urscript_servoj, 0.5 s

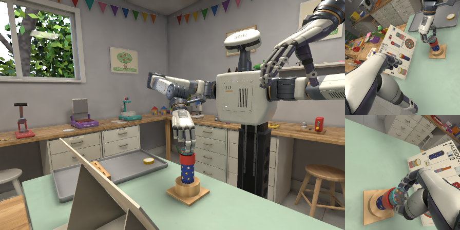R joints 102 26 -106 100 85 -43 23, 543 24 183, -1 -1 -100, 57 82 -1, 38, tips 14 20 124, 23 73 125, 6 73 125, -10 43 56, -22 42 51. L joints 89 66 -50 98 105 -92 -12, 498 322 403, 0 0 -100, -66 75 0, 96, tips 15 12 123, 21 -106 124, 4 -106 125, -13 -107 122, -28 -104 102. Torso joints 666. Base. Camera 1016 450 389, -68 -72 -14, -73 69 -2
servoj([1.7767, 0.4618, -1.8552, 1.7445, 1.4900, -0.7479, 0.3975]) # right
rq_move(153) # right
set_thumb([0.014, 0.020, 0.124]) # right
set_index([0.023, 0.073, 0.125]) # right
set_middle([0.006, 0.073, 0.125]) # right
set_ring([-0.010, 0.043, 0.056]) # right
set_little([-0.022, 0.042, 0.051]) # right
servoj([1.5537, 1.1581, -0.8756, 1.7068, 1.8277, -1.6122, -0.2077]) # left
rq_move(0) # left
set_thumb([0.015, 0.012, 0.123]) # left
set_index([0.021, -0.106, 0.124]) # left
set_middle([0.004, -0.106, 0.125]) # left
set_ring([-0.013, -0.107, 0.122]) # left
set_little([-0.028, -0.104, 0.102]) # left
set_torso([0.666])
set_base([0.000, 0.000, 0.0000])

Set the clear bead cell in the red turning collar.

servoj([1.7597, 0.4596, -1.8633, 1.7432, 1.4658, -0.7355, 0.4070]) # right
rq_move(192) # right
set_thumb([0.018, 0.060, 0.108]) # right
set_index([0.021, 0.051, 0.119]) # right
set_middle([0.006, 0.052, 0.117]) # right
set_base([0.000, 0.000, -0.0001])
